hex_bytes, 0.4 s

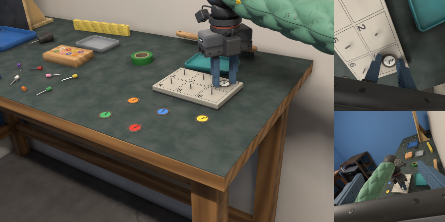R 376 76 746, -98 7 20, 21 19 96, 110. L 108 387 773, 0 100 0, 95 0 30, 31. Camera 417, -3 51 86, 100 6 0

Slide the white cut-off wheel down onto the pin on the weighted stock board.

8007FF8018008008000008027FB72F800800800FFC
